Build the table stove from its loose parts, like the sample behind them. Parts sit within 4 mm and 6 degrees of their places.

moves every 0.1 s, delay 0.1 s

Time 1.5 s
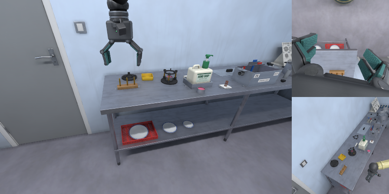C531 R476534373499600500400499507112e568470296 E504531

hold
R500499500
R500496500e500496500
R500491500e500491500
R499487500e500486500
R499484499e500483500
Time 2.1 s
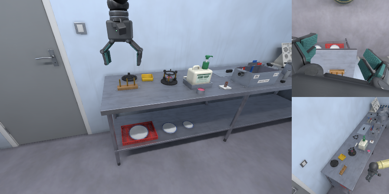C531 R476534373499600500400499507112e568470296 E504531

R500480500e500480500
R500476500e500479499
R500473500e499478499
R500475499e499478499
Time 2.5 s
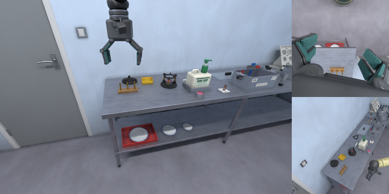C531 R476533373499600500400499507112e568470296 E504531

R500478500e500479500
R500481500e500480501
R500480500e500479500
R499479500e500479500
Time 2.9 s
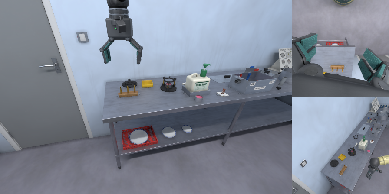C531 R476533373499600500400499507112e568470296 E504531

R499478500e500479500
R500479500e500479500
R500481500e500479500
R500479499e500479500
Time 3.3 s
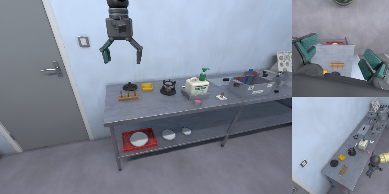C531 R476533373499600500400499507112e568470296 E504531

R500479499e500479500
R500479500e500480500
R500479500e500480500
R499480500e500480500
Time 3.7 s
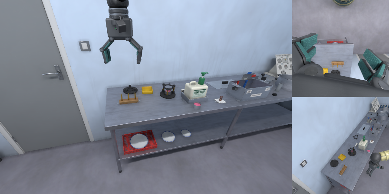C531 R476532373499600500400499507112e568470296 E504531

R499481500e500480500
R500480500e500479500
R500478500e500479500
R500479500e500479500
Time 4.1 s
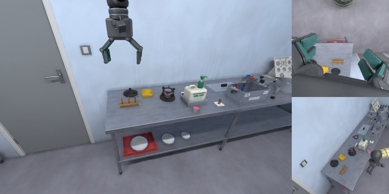C531 R476532373499600500400499507112e568470296 E504531

R500480500e500480500
R500480500e500480500
R500480499e500480500
R500480499e500480500
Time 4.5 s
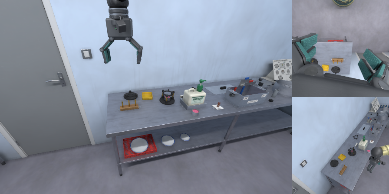C531 R476532373499600500400499507112e568470296 E504531

R499480500e500480500
R499480500e500480501
R500481500e500480500
R500481500e500480500
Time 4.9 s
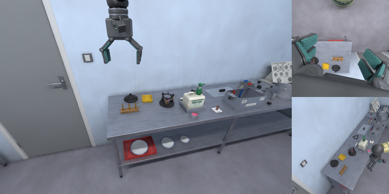C531 R476533373499600500400499507112e568470296 E504531

R500481500e500480501
R500484500e501480501
R500488500e501483501
R500492500e500490501
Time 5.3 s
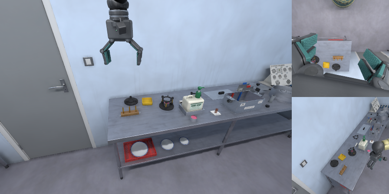C531 R476534373499600500400499507112e568470296 E504531

R500495500e500496500
hold
hold
R499499499
hold
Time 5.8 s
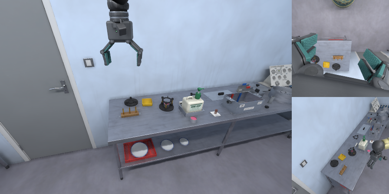C531 R476534373499600500400499507112e568470296 E504531

hold
R500500500 B503500499
B510500496
B518500491
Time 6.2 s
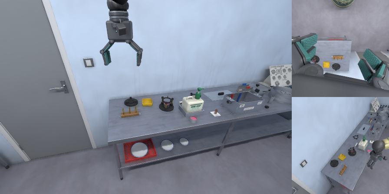C531 R476534373499600500400499507112e569470298 E504531

B527500487
B534499484
B542499481
B548499480
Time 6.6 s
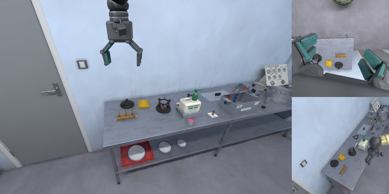C531 R476534373499600500400499507112e569470298 E504531

R500500501 B554499477
B558499474
B563498472
R501499500 B566498470
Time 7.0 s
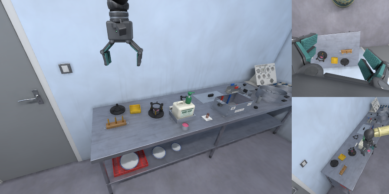C531 R476534373499600500400499507112e570470299 E504531

B566498471
B568498471
B567498471
B567498471
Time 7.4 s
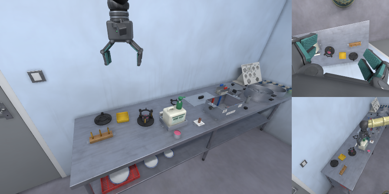C531 R476534373499600500400499507112e570470299 E504531

B563498472
B560498474
B555499476
B549499479
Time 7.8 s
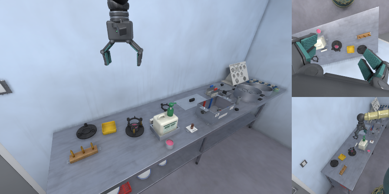C531 R476534373499600500400499507112e569470298 E504531

B543499481
B535499484
R499499498 B528499488
B520500492
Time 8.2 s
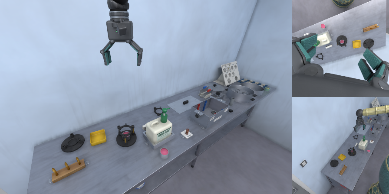C531 R476534373499600499400499507112e569470297 E504531

B512500496
B504500499
B501500507
B500500519
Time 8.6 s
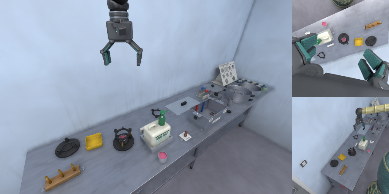C531 R476534373499600499400499507112e568470297 E504531

R499500500 B501500532
R497501502 B501500544
R497500500 B502500555
B503500563
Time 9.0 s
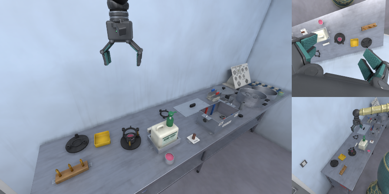C531 R476534373499600500400499507112e566470298 E504531

B503500569
R499501501 B503500575
B503500577
B504500578
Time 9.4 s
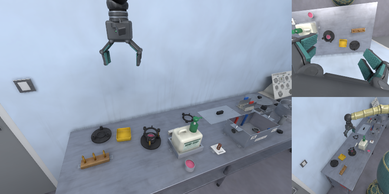C531 R475534373499600500400499507112e565470298 E504531

R499499499 B504500576
B503500572
B503500568
B503500559
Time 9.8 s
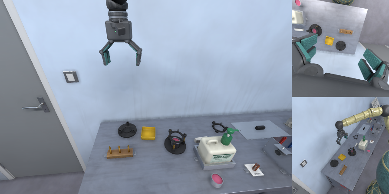C531 R475534373500600500400500507112e566470298 E504531

B502500551
R502500499 B502500540
B502500529
B501500517
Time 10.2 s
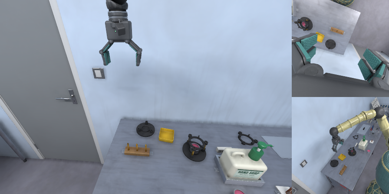C531 R476534373500600500400500507112e568470297 E504531

R502500500
hold
R501499500
hold
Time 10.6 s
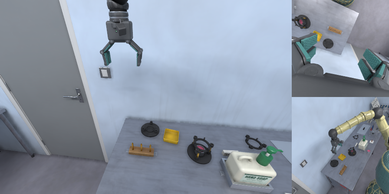C531 R476534373499600500400499507112e568470296 E504531

hold
hold
hold
E499500
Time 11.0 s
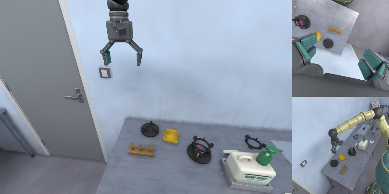C531 R476534373499600500400499507112e568470296 E504531

E486509
E459526
E431544
E416553
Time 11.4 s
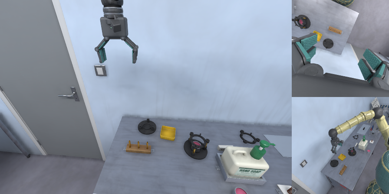C534 R463533371499600500400499498112e562469303 E498534

E424548
E450531
hold
hold
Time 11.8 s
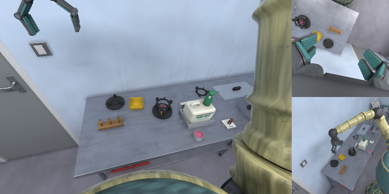C545 R423529356500600499405499469112e537465320 E481545

hold
hold
hold
hold
R505505499500500500472
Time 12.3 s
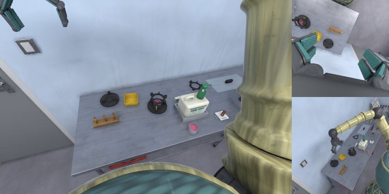C545 R421529355500600499406499467112e536465321 E480546

R513512499
R523520498
R531527497
R537533495e533501504
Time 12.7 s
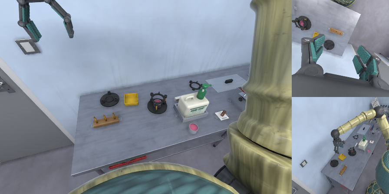C545 R429537354499600500406499467084e544464321 E480546

R539535493e535502504
R539537493e534503503
R539537493e533503502
R540536492e532504501
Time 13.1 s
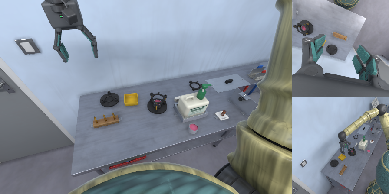C545 R446553351499600500406499467084e559465322 E480546

R540536493500501499500e532505501
R540536493
R540536494
R540536493
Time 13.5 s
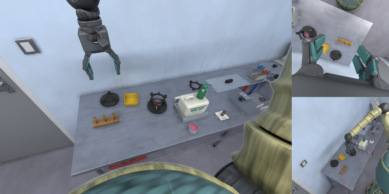C545 R464569348500600500405500468084e573467322 E480546

R540535494e529508502
R540535495500501500500e530510503
R541536495e529510502
R542536495e528510500
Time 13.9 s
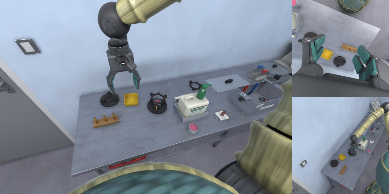C545 R481585346499600500405499469084e585471323 E480546

R542535496e527511500
R541534497e526511500
R541534497e526512500
R542534498500501499500e527513499
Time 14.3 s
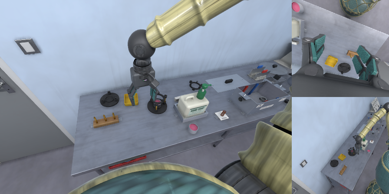C545 R500601345499600500405499469084e598477323 E480546

R543533499e528514499
R543532500e529515498
R543532501e529516497
R544532503e530518497
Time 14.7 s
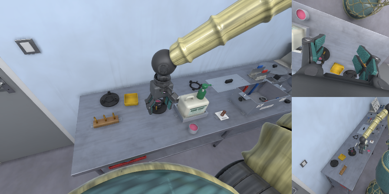C545 R518615345499600499405499470084e611484323 E480546

R541529506500501499500e528518497
R526517505
hold
hold
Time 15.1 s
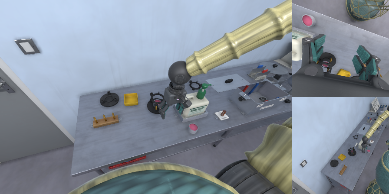C545 R529623346499600499404499471084e619490321 E480546

R498499500
hold
hold
hold
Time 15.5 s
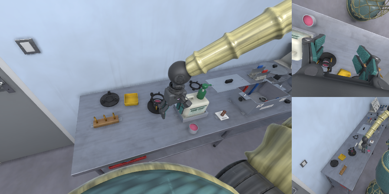C545 R530623346500600499404500471084e619489321 E480546

hold
R497499499
hold
hold
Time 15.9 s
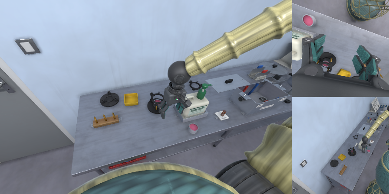C545 R529623346500600500404500471084e618489322 E480546

hold
R502508501
R503516503
R503517503e495506513
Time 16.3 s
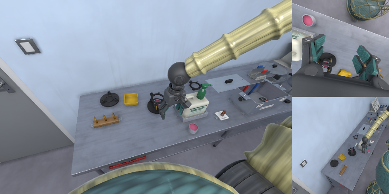C545 R530627347500600499404500471084e617490324 E480546

R501514501e496506511
hold
R500502499
hold
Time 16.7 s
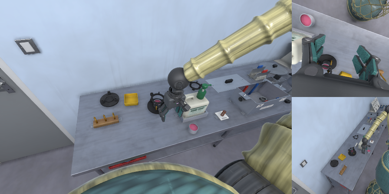C545 R531630347500600499404500471084e616491327 E480546

hold
hold
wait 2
R499499500
hold
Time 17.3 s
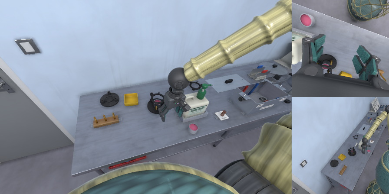C545 R530630347500600500404500471084e616491327 E480546

hold
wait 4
R505503501
R513508502
R523514504
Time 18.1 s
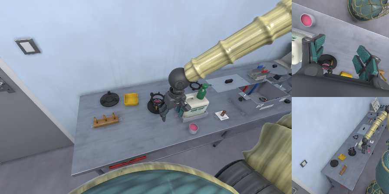C545 R533632348500600499404500471084e618492326 E480546

R531519506e524516494
R537523508e529519492
R541525508e529519490
R543526508e526518488
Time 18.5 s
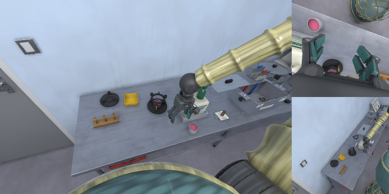C545 R548642351499600499404499471084e630500323 E480546

R542526508e523516489
R541527508e515512493
R539529508e493495504
R536532506e473484517
